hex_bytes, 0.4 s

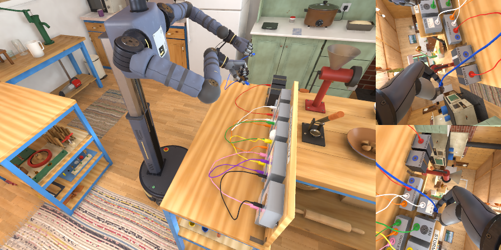R 258 553 861, 46 57 -68, 84 -2 55, 2, tips 14 34 124, 16 57 126, 7 45 64, -10 43 56, -22 42 51. L 358 554 1170, 80 56 21, -27 1 96, 1, tips 15 -36 124, 16 -59 126, 6 -45 64, -10 -43 56, -22 -42 51. Base. Camera 1691, -5 70 71, 100 7 0

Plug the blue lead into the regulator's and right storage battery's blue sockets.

98E7F3911800800800FFF80080080080080080080080080080080080080080080098C80C911800800800FEF800800800800800800800800800800800800800800800800800800
